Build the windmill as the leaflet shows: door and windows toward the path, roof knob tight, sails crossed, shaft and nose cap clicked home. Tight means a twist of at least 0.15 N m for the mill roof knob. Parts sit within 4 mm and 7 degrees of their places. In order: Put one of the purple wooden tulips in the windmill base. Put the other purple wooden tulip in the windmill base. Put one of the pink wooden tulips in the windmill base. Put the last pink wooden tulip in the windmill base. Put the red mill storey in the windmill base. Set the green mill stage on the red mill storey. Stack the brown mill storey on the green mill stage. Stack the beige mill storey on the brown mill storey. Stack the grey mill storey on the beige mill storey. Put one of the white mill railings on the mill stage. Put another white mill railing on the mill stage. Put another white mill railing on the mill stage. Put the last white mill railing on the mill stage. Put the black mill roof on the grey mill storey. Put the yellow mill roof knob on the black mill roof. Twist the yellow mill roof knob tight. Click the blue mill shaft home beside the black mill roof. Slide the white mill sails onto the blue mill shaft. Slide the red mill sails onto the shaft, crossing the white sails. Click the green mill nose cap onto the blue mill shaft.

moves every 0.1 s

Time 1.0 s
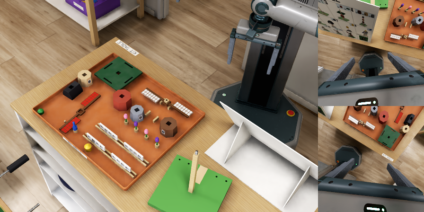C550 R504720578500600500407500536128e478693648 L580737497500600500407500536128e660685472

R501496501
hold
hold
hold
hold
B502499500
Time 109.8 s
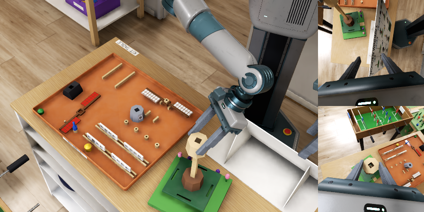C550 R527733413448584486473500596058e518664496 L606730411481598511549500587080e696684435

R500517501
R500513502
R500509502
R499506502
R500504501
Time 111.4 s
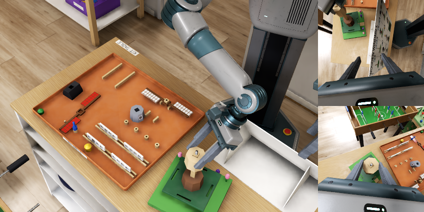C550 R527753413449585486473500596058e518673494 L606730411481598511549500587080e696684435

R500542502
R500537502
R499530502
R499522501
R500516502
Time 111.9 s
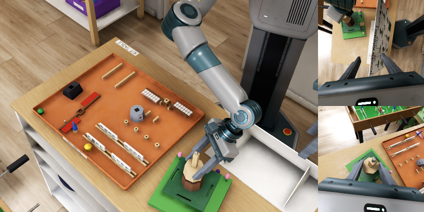C550 R527767413449585485473500596058e518683492 L606730411481598511549500587080e696684435

R500511502
R500507502
R500504501
hold
hold
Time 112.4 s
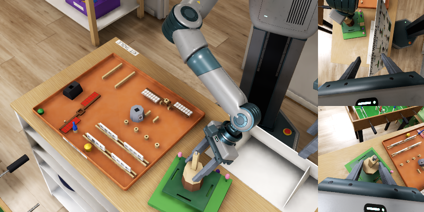C550 R527770413448584485473500596058e519685491 L606730411481598511549500587080e696684435

hold
R499501501500500500515
hold
hold
hold
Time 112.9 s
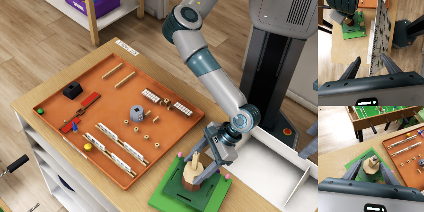C550 R527771412448584485473500596073e519685491 L606730411481598511549500587080e696684435

R501496503
R506486504
R512475505
R519462507
R523457510
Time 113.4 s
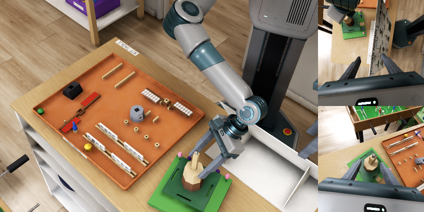C550 R531761414449584485473500596073e519680491 L606730411481598511549500587080e696684435

R524461516
R522470524500501500504
R514483540
R504494556501502499500
R490505570500510497500
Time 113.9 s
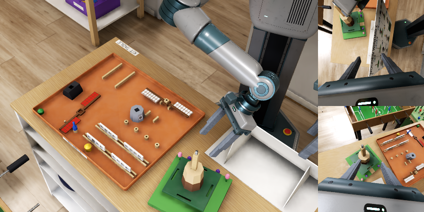C550 R538752429449584485474501597077e516671495 L606730411481598511549500587080e696684435

R479513577500521494500e458502527
R468520578500532493500e457510528
R462523575501539493500e457514530
R456526571502542494500e457520532
R452528567503544496500e457523535
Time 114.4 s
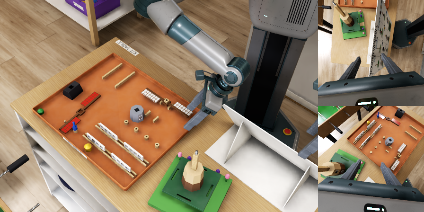C550 R524761461456589509524502597077e497673509 L606730411481598511549500587080e696684435

R448529563503544499500e460524536
R446529559504544501500e464523536
R443529555504543504500e469523534
R442530550505540506500e473524532
R443531544504531505500e477522530
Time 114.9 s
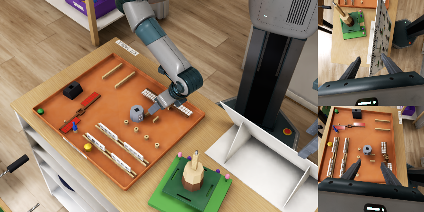C550 R499775486469586540578499562077e480683525 L606730411481598511549500587080e696684435

R446530537503519504500
R452529532502509502500
R460527526
R470524521
R480521516
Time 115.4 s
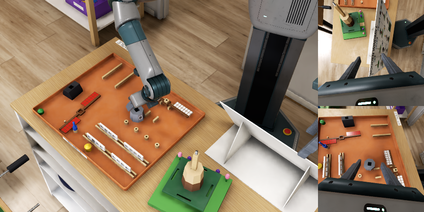C550 R480787498473585546585499552077e473691538 L606730411481598511549500587080e696684435

R488516511
R495513506
R499507502
hold
hold
hold
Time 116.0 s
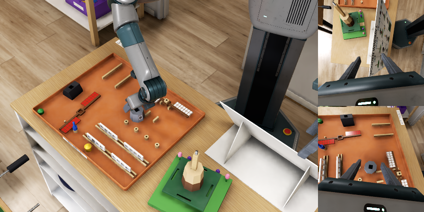C550 R478792500472585545585500553077e471694540 L606730411481598511549500587080e696684435

hold
hold
R502499500
hold
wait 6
R501507501
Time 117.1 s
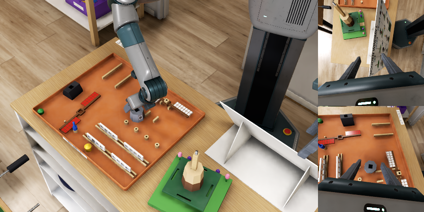C550 R479792500472585545585500553077e472694540 L606730411481598511549500587080e696684435

R501514501
R501519501
R501517501
R501513501
R501509501
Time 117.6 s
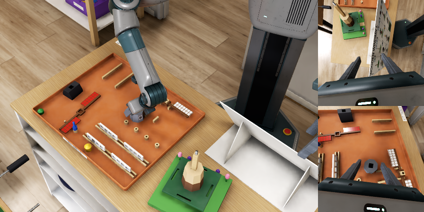C550 R479799500472585546585500553077e472698538 L606730411481598511549500587080e696684435

hold
hold
hold
R501499501499500500460
R501499501499500500460
R501499501500500500460
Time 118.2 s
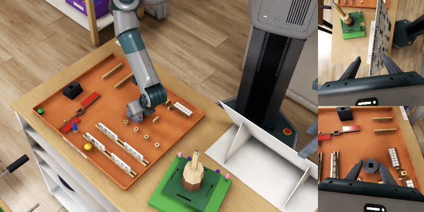C550 R479800500472585545585500553052e472698538 L606730411481598511549500587080e696684435

R501499501500500500460
R501499501500500501490
R501499501500500501490
R500499500500500500490
hold
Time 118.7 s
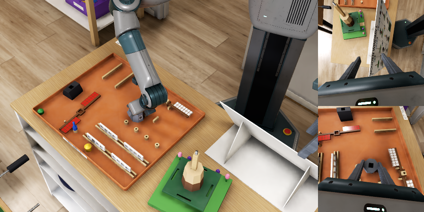C550 R479800500472585545585500553051e472699538 L606730411481598511549500587080e696684435

hold
R501499501
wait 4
R503490497500499500500
R507481491500497499500
R514467479498489496500
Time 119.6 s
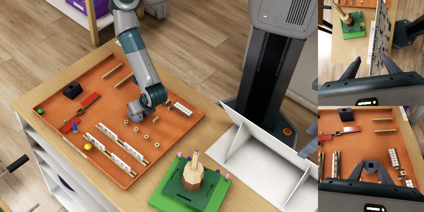C550 R479798499471585545584500554051e473697538 L606730411481598511549500587080e696684435

R521458468496480491500e505473491
R525450459495470489500e505470492
R527446453494464488500e507469490
R529445450494461489500e508471490
R530446448494459491500e509471490
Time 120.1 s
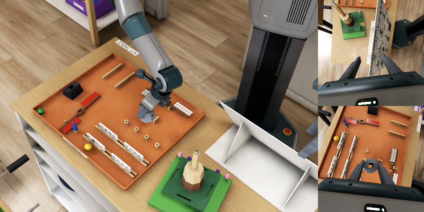C550 R489777481470592525553495585051e474684535 L606730411481598511549500587080e696683435

R530447447494459493500e512474486
R531447446494458495500e513474486
R531447446494458498500
R532448445494457500500
R532448444494458502500
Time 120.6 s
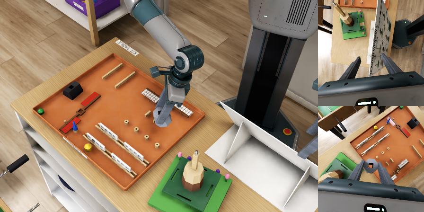C550 R503754456469595496491501600051e480672530 L606730411481598511549500587080e696684435

R533449443494458504500
R533449443493458506500
R533451443493459508500e521480481
R532454445493461510500e521481482
R531458448493464511500
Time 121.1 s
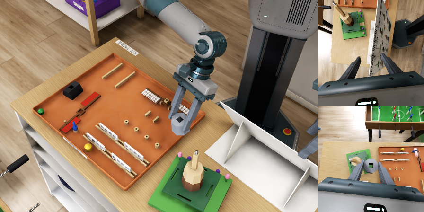C550 R517733431471591469433504574051e488663522 L606730411481598511549500587080e696684434

R528465454494471510500
R524472461495478508500
R519484469496487505500
R514495477
R509504486499498501500
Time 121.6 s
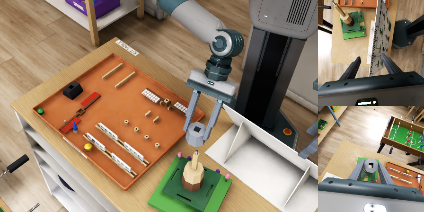C550 R526722414474585455413500550051e496659514 L606730411481598511549500587080e696684435

R504506493
R501507499
R500506501
R500504502
hold
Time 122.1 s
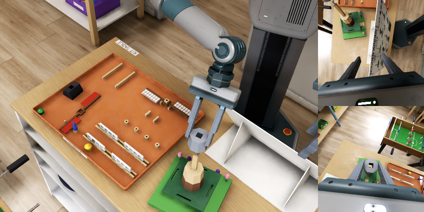C550 R528726411473585454413499549051e498661512 L606730411481598511549500587080e696684435

hold
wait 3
R499499502
hold
hold
R500499502
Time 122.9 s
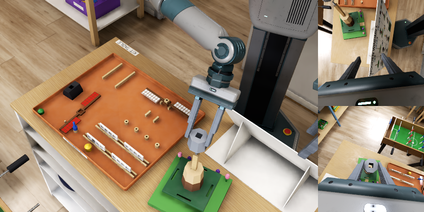C550 R528726411474585454413499549051e497661512 L606730411481598511549500587080e696684435

hold
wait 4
R501507502
R501516502500499500500
R501522502
R500522501
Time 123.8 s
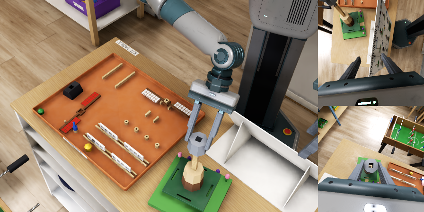C550 R528732412474585454413499549051e497664512 L606730411481598511549500587080e696684435

R500518501
R500515501
R500511502
R500508502
R500505501
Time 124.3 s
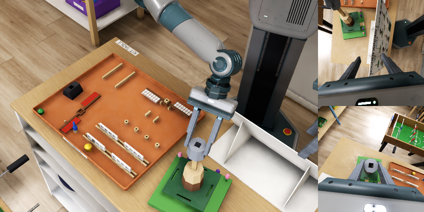C550 R528738412474585454413499549051e496668511 L606730411481598511549500587080e696684435

R500504501
R500505501
R500506502
hold
hold
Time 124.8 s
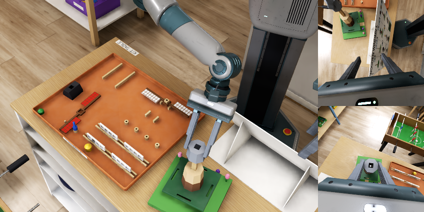C550 R528740411474585454413499549051e496669511 L606730411481598511549500587080e696684435

hold
R500512501
R500525501
R500536501e502520492
R500536501e502519493
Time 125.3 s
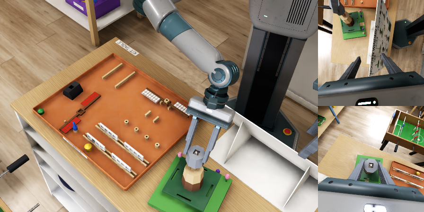C550 R528749411474585454413499549051e496673510 L606730411481598511549500587080e696684435

R501531502
R501523502
R500515502
R500510502
hold
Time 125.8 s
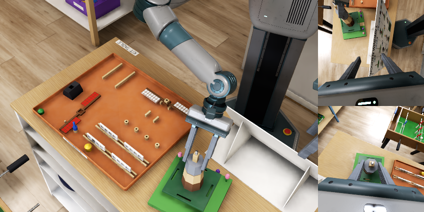C550 R528758411474585454413499549051e496678508 L606730411481598511549500587080e696684435

R500502501
hold
hold
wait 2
R500500501500500500516
hold
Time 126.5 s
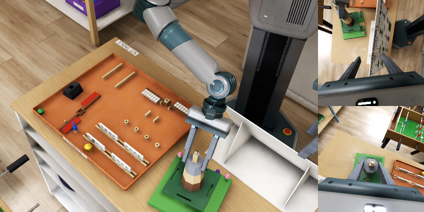C550 R528759411474585454413499549067e496679508 L606730411481598511549500587080e696684435

hold
hold
R502492505
R505480510
R508466516
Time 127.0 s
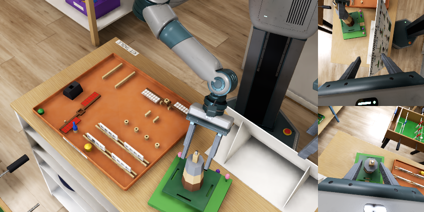C550 R528757412474585454413499549067e496677509 L606730411481598511549500587080e696684435

R511456522
R510457526500502498500
R504466529500507496500
R496480531500515491463
R488491531500524485500
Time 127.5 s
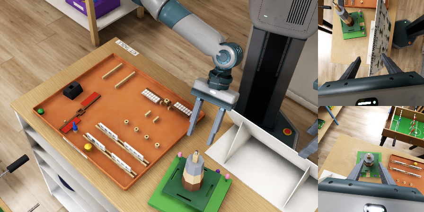C550 R531741425475586456419506558041e492668515 L606730411481598511549500587080e696684435

R481499530500532480500e481505520
R477503528500537478500e480508521
R476506527500540478500e481511520
R475507525500541478500e481515520
R474509524500541479500e481516521
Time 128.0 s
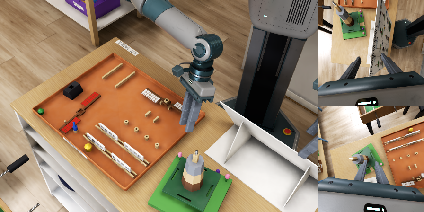C550 R521743436483593468469526592030e483671525 L606730411481598511549500587080e696684435

R473510523501542480500e482513522
R473510522501542480500
R474510521502542481500
R475511521502542482500
R474511520502542482500
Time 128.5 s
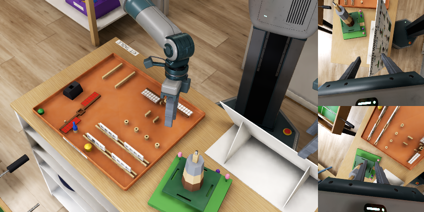C550 R509748445494597477538523589030e475677536 L606730411481598511549500587080e696684435

R474512519503543483500
R474512519503543483500
R475511518504543484500e490511519
R474512518504543484500e491509518
R474512517505543485500
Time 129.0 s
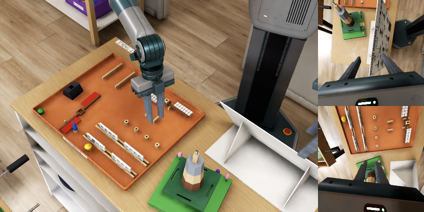C550 R497754453507598483589502546030e469683546 L606730411481598511549500587080e696684435

R474512517505543485500
R475512517506543485500
R474513517507543485500
R475513516507543486500
R475513515507543486500
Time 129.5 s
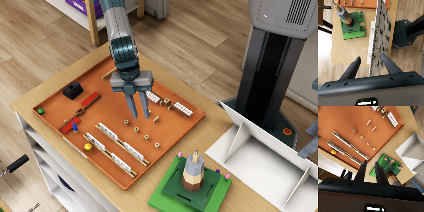C550 R485760460518597484596479480030e466688556 L606730411481598511549500587080e696684435

R475514515508543486500e496507514
R475514515508543486500
R475514514509543486500
R475514514509543486500
R475516514510543486500
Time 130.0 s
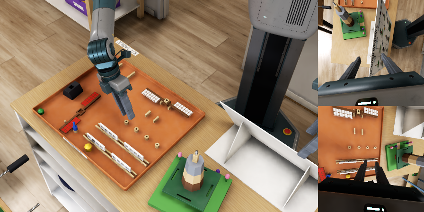C550 R474766466528594481556467424030e464691563 L606730411481598511549500587080e696684435

R476517514510542486500
R476517513510542486500
R476518512510542486500
R476519512510543486500e498507507
R477520511510543486500
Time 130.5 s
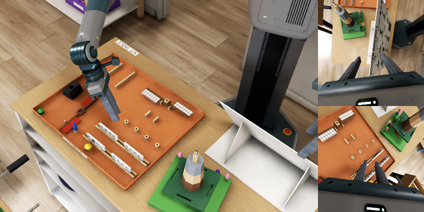C550 R463775472535590474490476403030e462696569 L606730411481598511549500587080e696684435

R479520511510541486500
R481521510510539486500
R483520508509535487500
R485522507507529489500
R488524506505521492500
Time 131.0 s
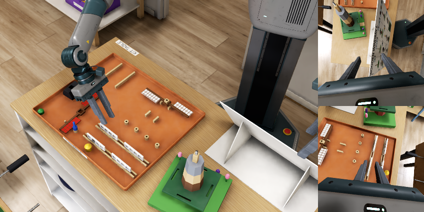C550 R454785475537587467438496422030e462700573 L606730411481598511549500587080e696684435

R491526506503512496500
R495524504
R498518502
R500511501
hold
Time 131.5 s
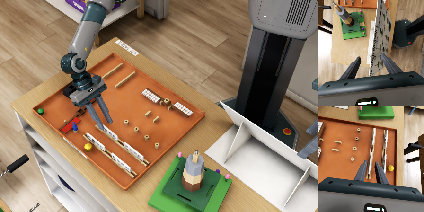C550 R452794476537587466432500426030e463704571 L606730411481598511549500587080e696684435

hold
R501499501
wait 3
R502498500
R503497499
hold
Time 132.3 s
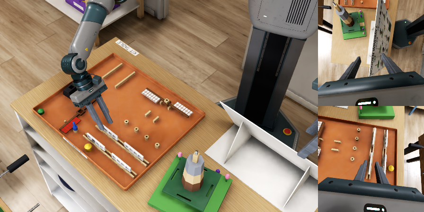C550 R452794476536587466432499426030e463704571 L606730411481598511549500587080e696684435

hold
hold
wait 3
R500506499501500499500
R499512497502500498500
R499517497
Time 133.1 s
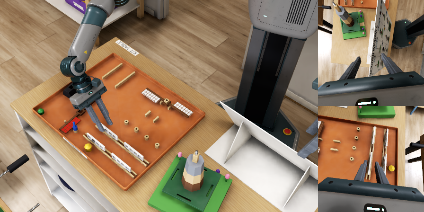C550 R452797475538586467433501426030e463706569 L606730411481598511549500587080e696684435

R500516498
R501512500
R502508501
hold
R501501501
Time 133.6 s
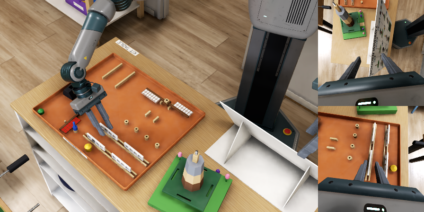C550 R452802475538586467432502426030e464709566 L606730411481598511549500587080e696684435

hold
R501499500500500500470
hold
hold
hold
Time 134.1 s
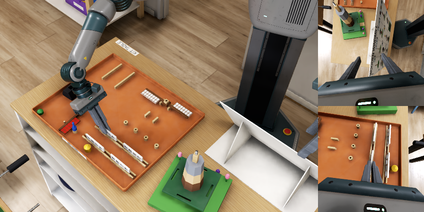C550 R452802475538586468433502426005e464709566 L606730411481598511549500587080e696684435

hold
hold
hold
hold
hold
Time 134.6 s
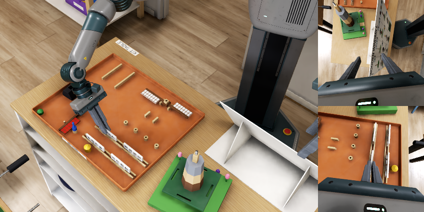C550 R452802475539586468433503426005e464709566 L606730411481598511549500587080e696684434

hold
hold
R501491499
R502484496
R504475485500499501500
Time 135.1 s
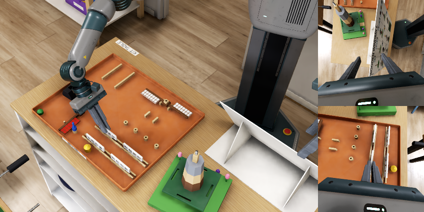C550 R452799474539586468433503426005e464708566 L606730411481598511549500587080e696684434

R509472472500498501500
R517472457500497501500
R524473445500496500500
R531475438500495500500
R536477437499495501500
